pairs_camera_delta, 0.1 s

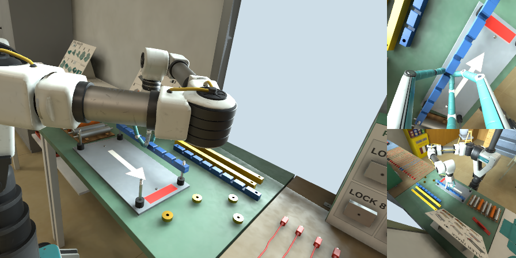R -174 55 792, -17 91 37, -66 17 -73, 9, tips 0 -24 198, 3 3 199, -3 3 199. Base. Camera 453, 16 -91 -38

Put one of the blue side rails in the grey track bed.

position x=-3 y=+20 z=+8 rotation rx=+0.4 ry=-0.1 rz=+0.2 grip=+36 thumb thumb_x=+0 thumb_y=+31 thumb_z=-11 index index_x=-37 index_y=-22 index_z=-25 middle middle_x=+38 middle_y=-23 middle_z=-25
